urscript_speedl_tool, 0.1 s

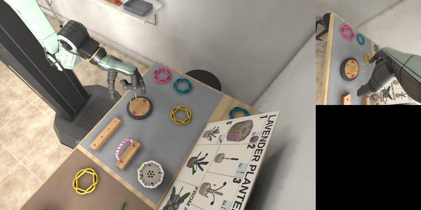R -126 579 397, 8 88 -46, 98 1 20, 68, tips 19 -3 149, 20 115 150, 8 53 90, -13 48 79. Camera 700, -2 86 51, 100 2 0

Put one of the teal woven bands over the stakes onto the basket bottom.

speedl(in_tool([-0.059, 0.048, -0.072, -0.03, -0.09, -0.08]), a=5)
rq_move(105)
set_thumb([0.000, 0.000, 0.000])
set_index([0.000, 0.000, 0.000])
set_middle([0.000, 0.000, 0.000])
set_ring([0.000, 0.000, 0.000])
